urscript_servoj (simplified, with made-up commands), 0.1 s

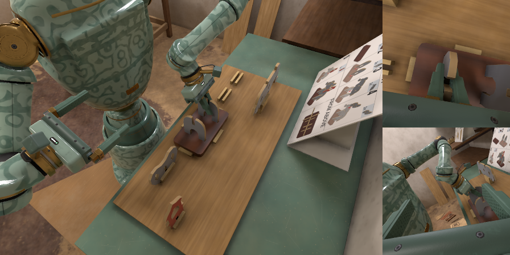R joints 35 38 7 109 -87 109 -65, 412 -212 318, -9 99 -7, 96 7 -26, 110. L joints 104 26 -112 123 -155 98 84, 459 96 85, 47 8 -88, 16 -99 0, 9. Torso joints 290. Camera 771 -309 681, -42 41 -81, 75 66 -5
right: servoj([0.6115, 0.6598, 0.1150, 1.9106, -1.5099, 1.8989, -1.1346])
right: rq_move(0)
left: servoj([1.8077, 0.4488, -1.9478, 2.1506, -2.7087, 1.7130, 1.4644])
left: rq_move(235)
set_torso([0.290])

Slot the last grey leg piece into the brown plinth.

right: servoj([0.6122, 0.6597, 0.1165, 1.9128, -1.5091, 1.8985, -1.1318])
left: servoj([1.8003, 0.4466, -1.9545, 2.1509, -2.7190, 1.7107, 1.4724])
left: rq_move(171)
